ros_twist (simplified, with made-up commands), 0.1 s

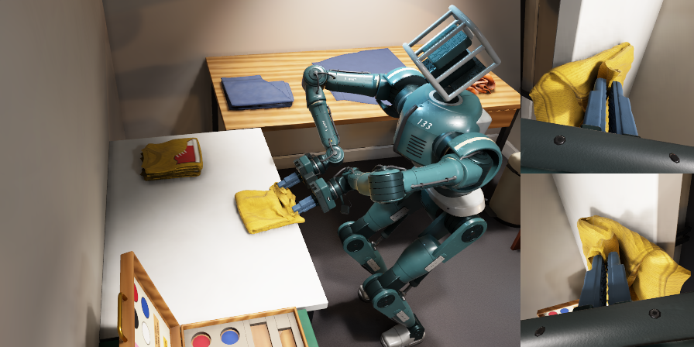R 523 -56 43, 91 11 -40, -40 -3 -91, 4. L 508 70 44, 91 9 -41, 41 3 91, 5. Base. Camera 920 1138 1100, -20 -75 -63, -97 23 4

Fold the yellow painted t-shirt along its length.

right_twist: {linear: {x: 0.000, y: 0.000, z: 0.000}, angular: {x: 0.00, y: 0.00, z: 0.00}}
right_gripper: {position: 0.004}
left_twist: {linear: {x: 0.000, y: 0.000, z: 0.000}, angular: {x: 0.00, y: 0.00, z: 0.00}}
left_gripper: {position: 0.000}
cmd_vel: {linear: {x: 0.000, y: 0.000}, angular: {z: 0.00}}
